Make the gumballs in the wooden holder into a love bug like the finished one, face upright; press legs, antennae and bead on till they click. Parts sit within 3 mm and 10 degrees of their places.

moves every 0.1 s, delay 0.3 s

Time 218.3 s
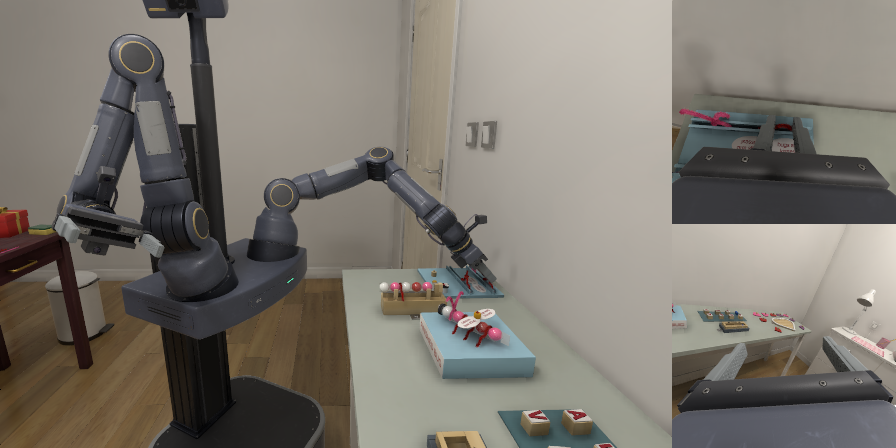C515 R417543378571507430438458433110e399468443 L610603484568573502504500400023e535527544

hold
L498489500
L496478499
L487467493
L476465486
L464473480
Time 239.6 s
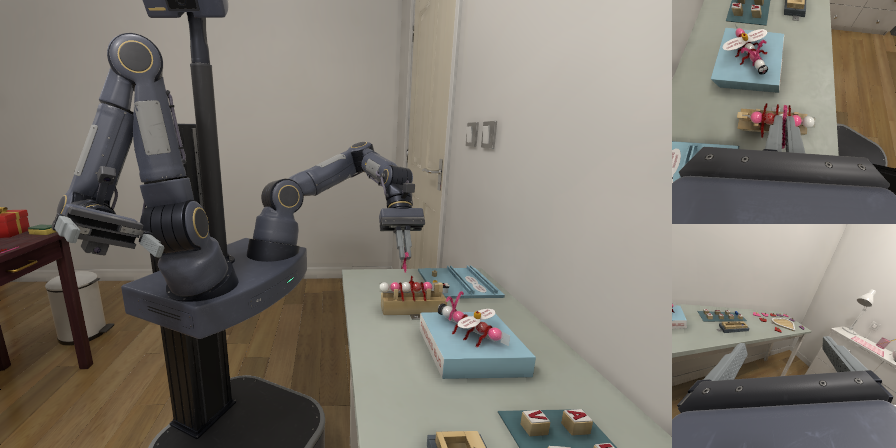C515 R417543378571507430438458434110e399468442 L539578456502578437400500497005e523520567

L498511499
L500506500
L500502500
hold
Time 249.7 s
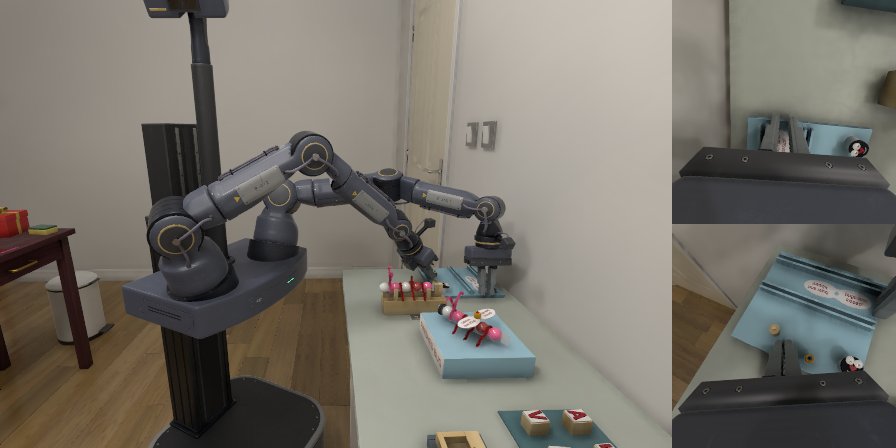C515 R572608498554578532551500414002e484513456 L602609472501599486400500495013e540542528

L498502522
L498502522
L497502520
L498502521
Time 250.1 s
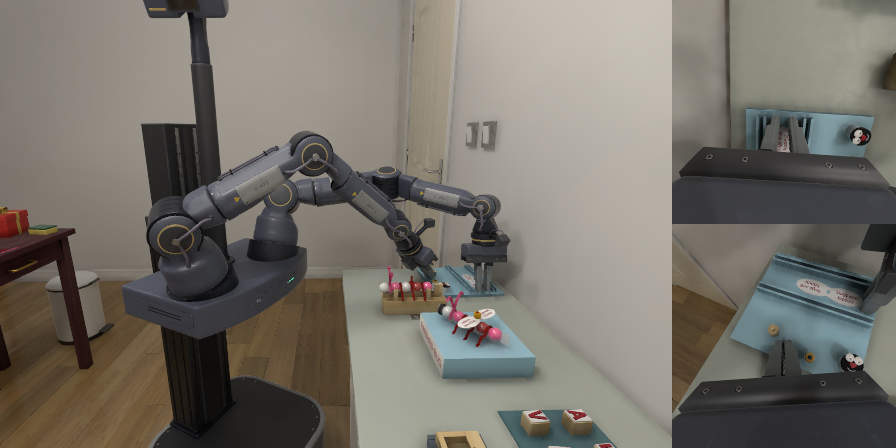C515 R572608499554578532551500414002e484513456 L602609479501599486400500495013e540541535

L497502523
L497502520
L497502519
L498502520
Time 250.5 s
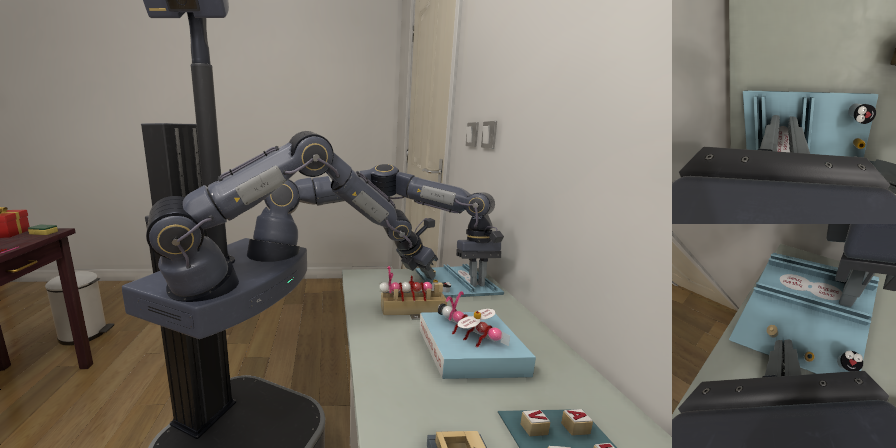C515 R572608499554578532551500414002e484513456 L601609488501599486400500495013e539540542

L498502519
L498502521
L497502520
L498502518
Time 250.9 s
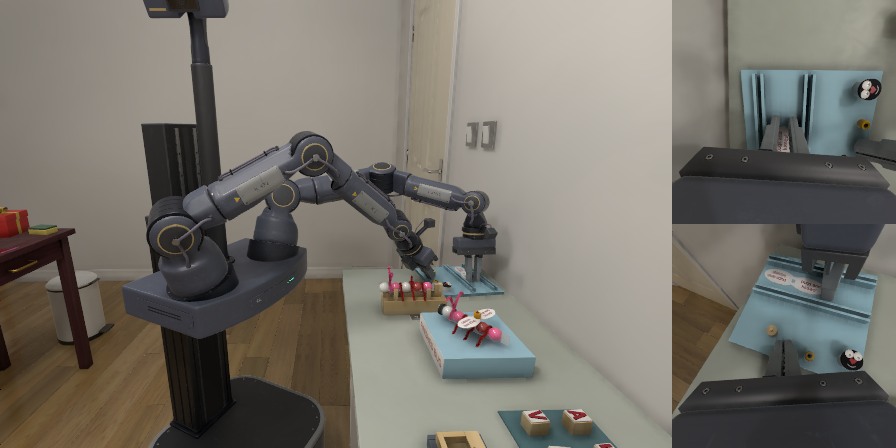C515 R572608499554578532551500414002e484513456 L601609495501599486400500495013e537539548

L498502513
L498500506
L498493502
L499485500499500500505
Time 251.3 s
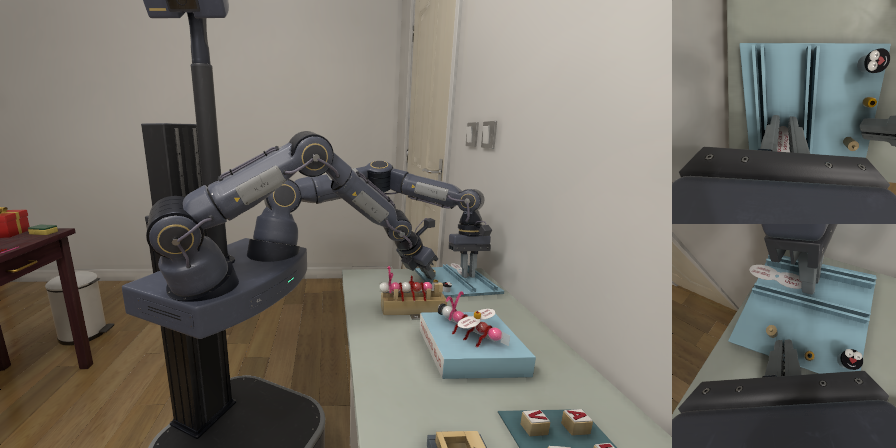C515 R572608499554578532551500414002e484513456 L601609502501599486400500495013e536538552

L499477506494500499500
L498476516489500499513
L498480529483500499500
L497486536478500499508
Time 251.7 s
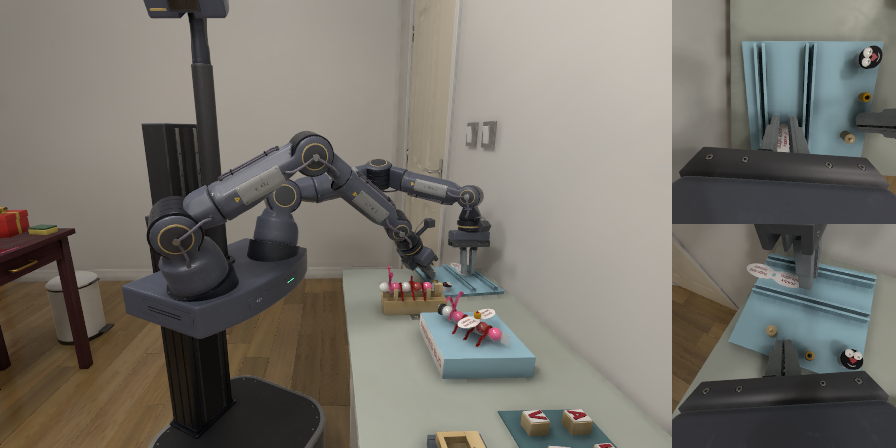C515 R572608499554578532551500414002e484513456 L600604503501599483400500495017e534536555

L497490540476500499500
L497491538478500498504
L497494530482500499500
L498498522487500499500
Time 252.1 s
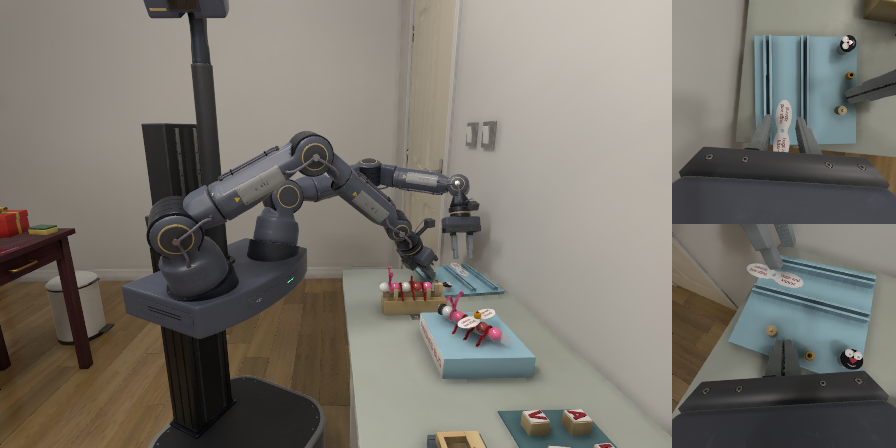C515 R572608499554578532551500414002e484513456 L600598517502589455400500495034e526539573

L498505510493500500500
L499510503
L499509499
L499505499
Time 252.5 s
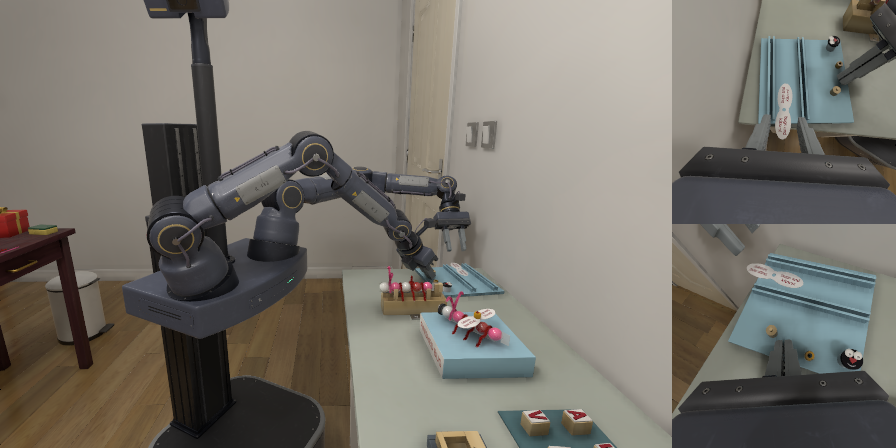C515 R572608499554578532551500414002e484513456 L599597527504579439400500495038e521545580

L499502500
hold
hold
hold
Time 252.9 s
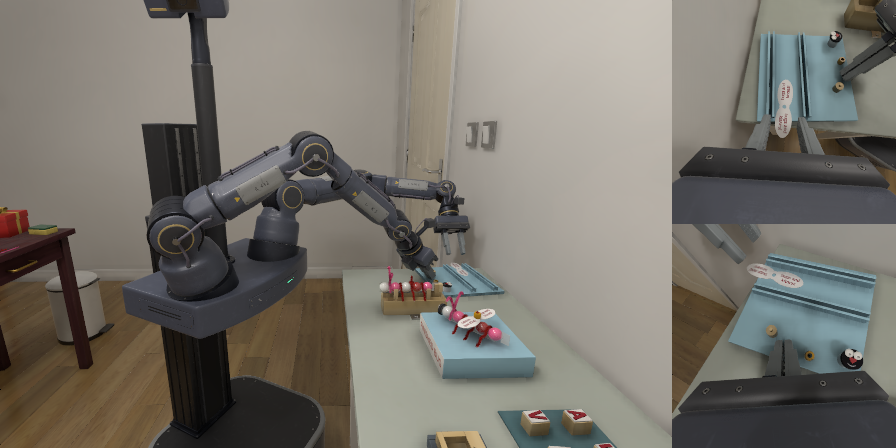C515 R572608499554578532551500414002e484513456 L599600527503579438400500495038e521548580

L499500499504500500503
L499501499507499500500
L499502499512498501500
L499504500516498502500
L499504500518498502500
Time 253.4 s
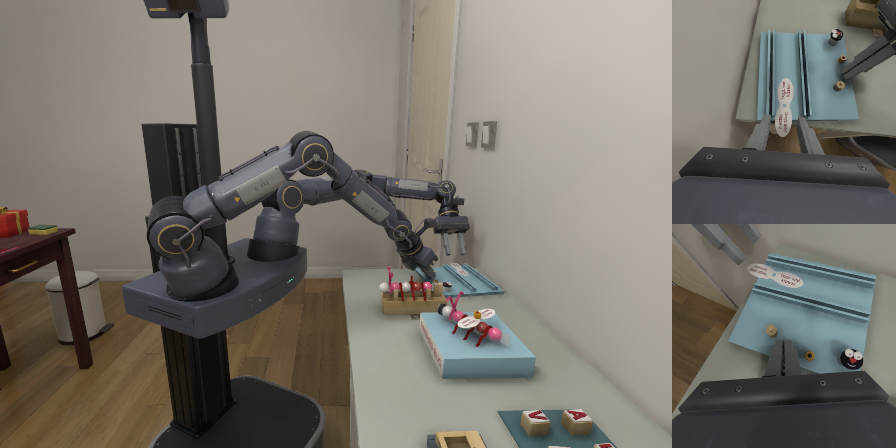C515 R572608499554578532551500414002e484513456 L599601527503580440400500495038e521548580

L499505501518498502500
L498504501518498502500
L499504500518497502500
L499503500519497501500
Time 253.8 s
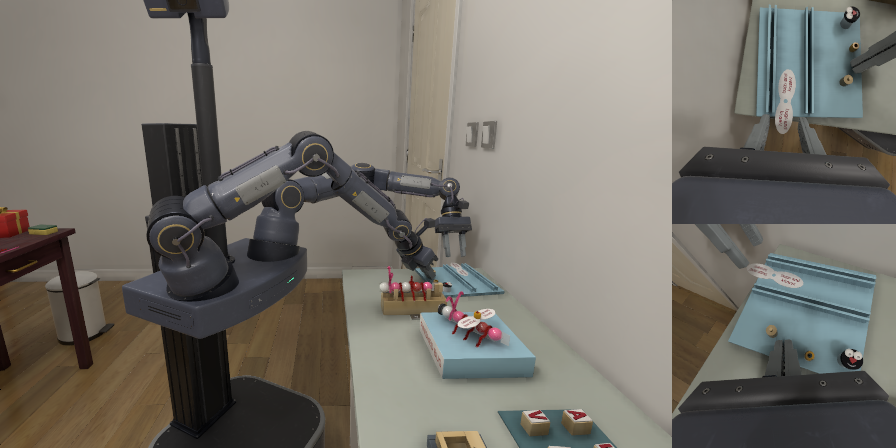C515 R572608499554578532551500414002e484513456 L599603527503592461400499491041e524539575

L498503500518498501500
L498504501514499501500
L499507501511499501500
L499511500506499501500
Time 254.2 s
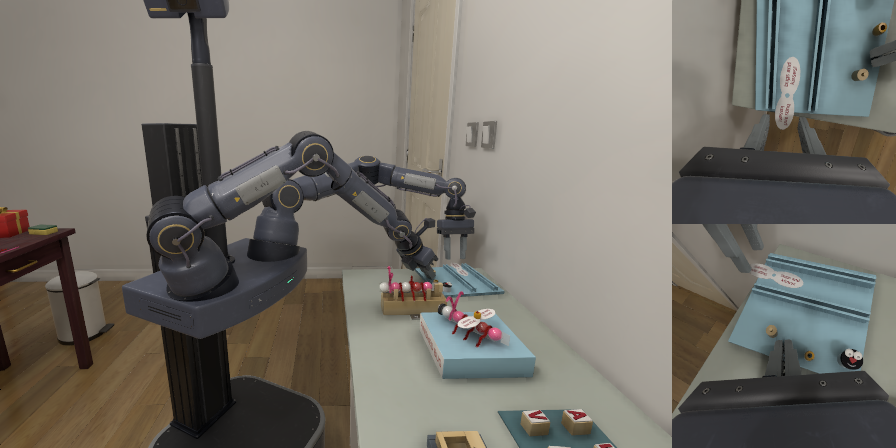C515 R572608499554578532551500414002e484513456 L599605528502599486401500488041e528533567

L499513499
L499510500501500500500
L499506500
hold
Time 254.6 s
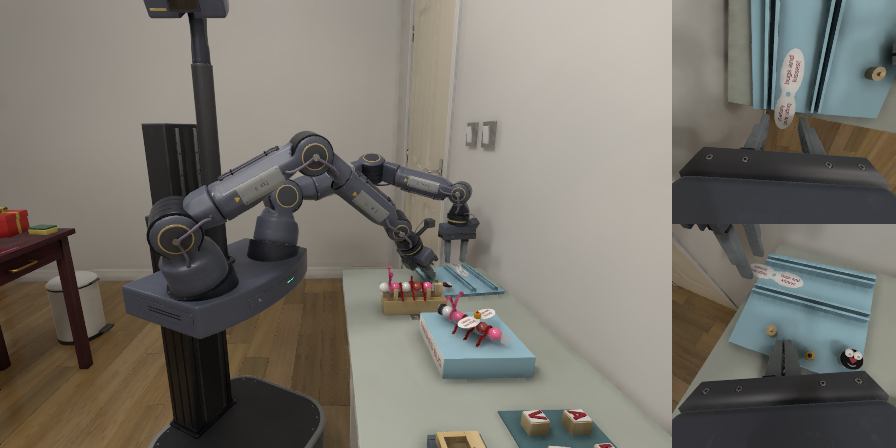C515 R572608499554578532551500414002e484513456 L599609528500600500401500486041e531534563

hold
L499499500500500500497
L499499500500500500496
hold
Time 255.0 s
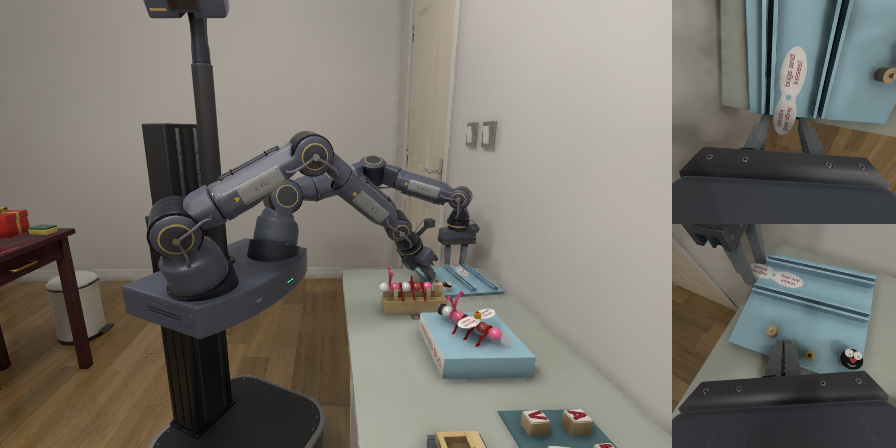C515 R572608499554578532551500414002e484513456 L599611528500600500401500486041e531535562

hold
L499499499500500500497
hold
L500499499500500500497
L500499500
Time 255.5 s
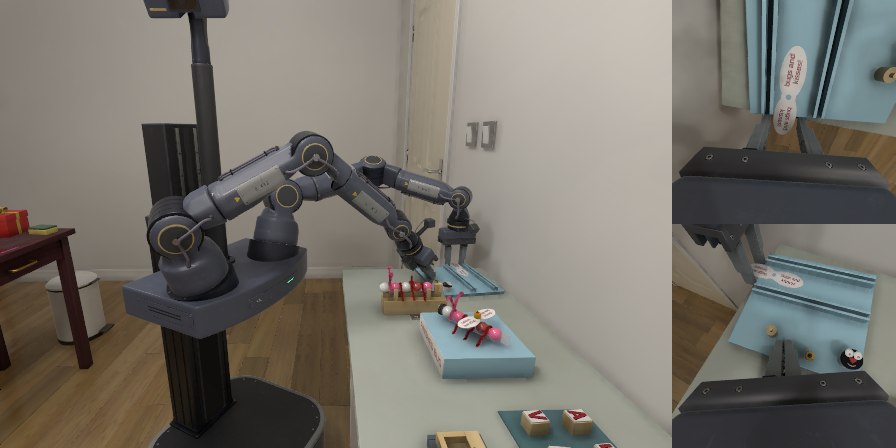C515 R572608499554578532551500414002e484513456 L599611528500600500401500486034e531535562

L499499500500500500497
hold
hold
hold
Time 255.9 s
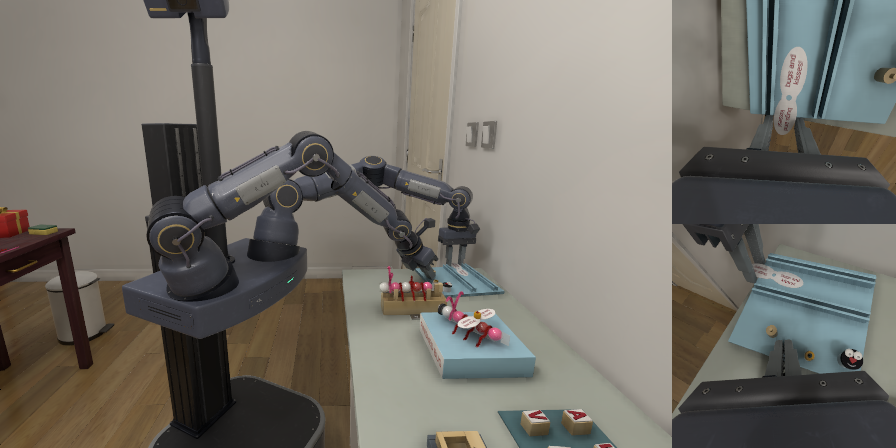C515 R572608499554578532551500414002e484513456 L599611528500600500401500486031e531535562

L499499503
L498499506
L498499508
L498499507
L498499505
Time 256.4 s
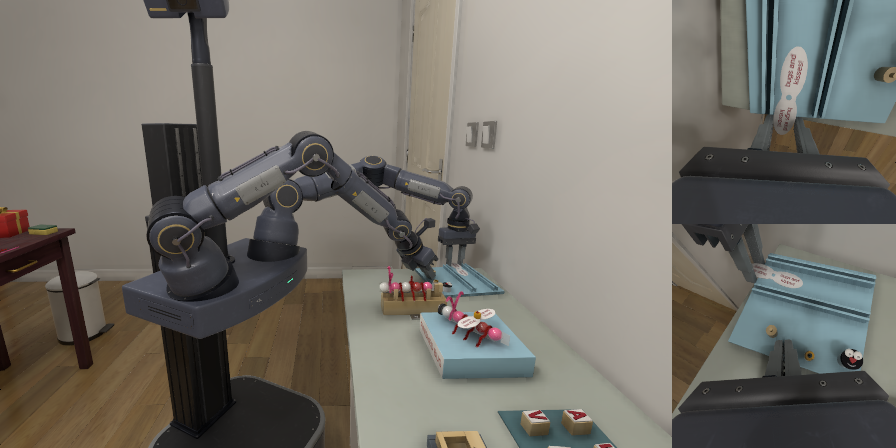C515 R572608499554578532551500414002e484513456 L599611529500600500401500486029e530535563

L498499503500500499509
hold
hold
hold
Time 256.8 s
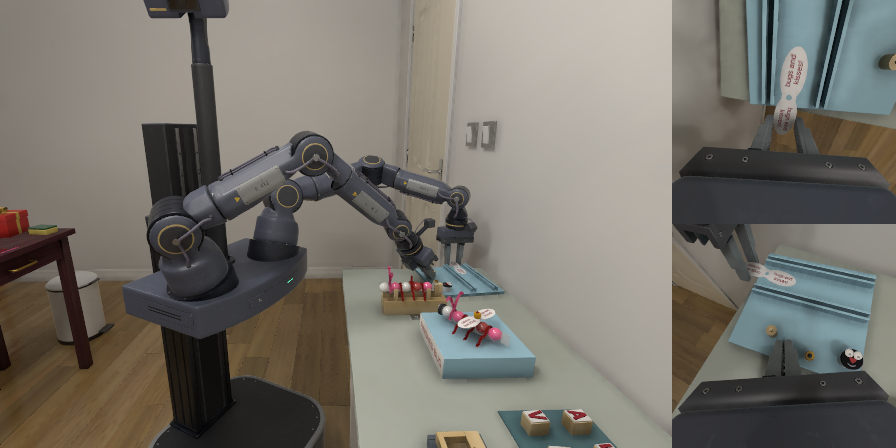C515 R572608499554578532551500414002e484513456 L598611532500600500401500486029e529534565

hold
hold
R496498495 L499500499496500500500
R494487493 L500500498492501500500
R491469492 L500499497488502499500
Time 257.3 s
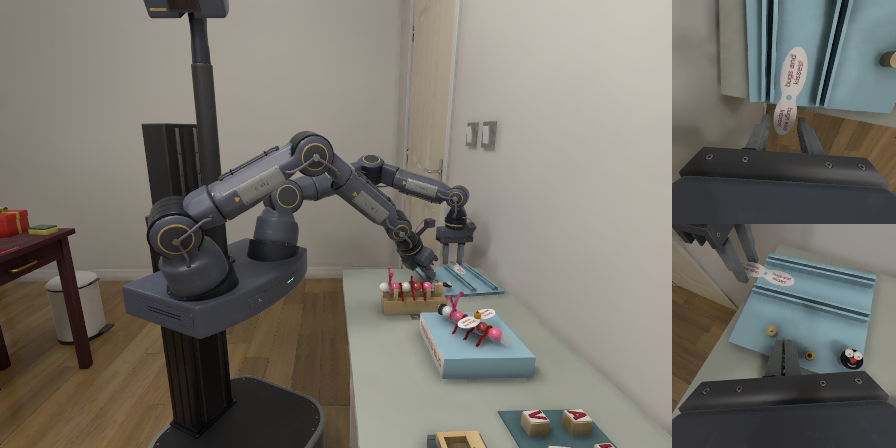C515 R572608499554578532551500414002e484513456 L598611532501600500401501486038e529534565

R487454489500499500506 L499497495484502498500
R481443481500500500500 L499497496482502498500
R475440472501501500514 L499498495481503498500
R468447461502502500500 L500498494481503498500
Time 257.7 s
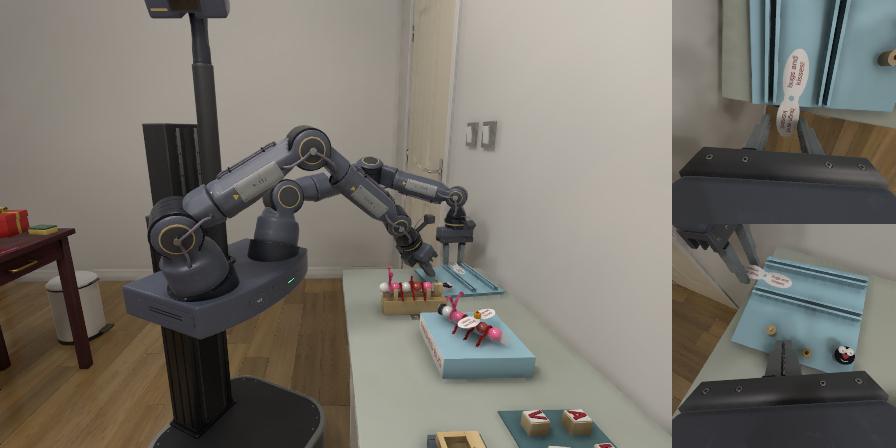C515 R570600496553579532551500414002e479504453 L599612531501599487401499488038e527537570

R462460451502504500526 L499498495481503498500
R457475445503505499500 L499497496481502498500
R455486442503506499514 L499497497483502498500
R454491439504506500500 L500498497487502498500
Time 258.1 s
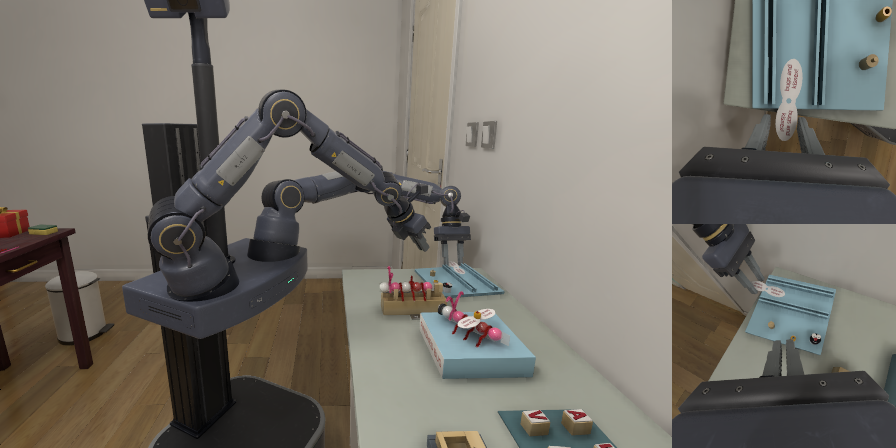C515 R558578483554578532549501413021e463485440 L599611529502592461400499492038e524545577

R454492438504506500513 L499498497491502499500
R455493439504506499500 L499498498495501500500
R454493438504506499512e449496450 L499499499497500500497
R454493440503506500500e446499457 L499499499499500500496
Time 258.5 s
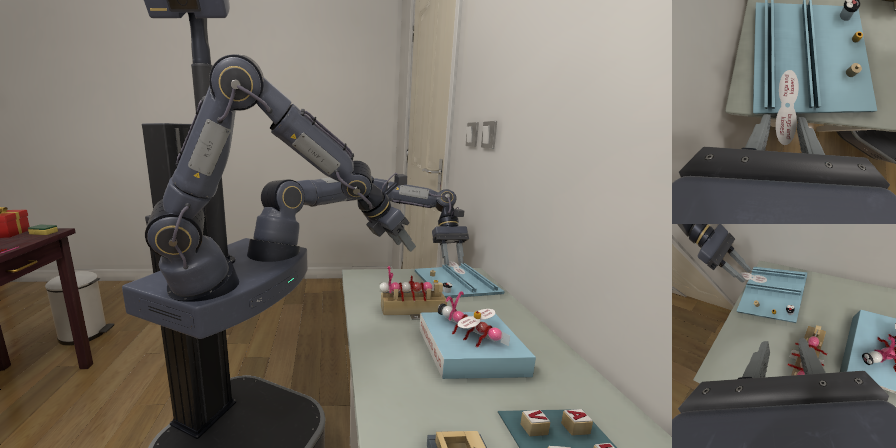C515 R540571459558575531542505409049e446476419 L599610528502581442400500496038e522552580

R456493441503506500513e445499471
R457493442503506499500e445499485
R458493443504506499507e449498497 L499500500500500499497
R462494449503505499500
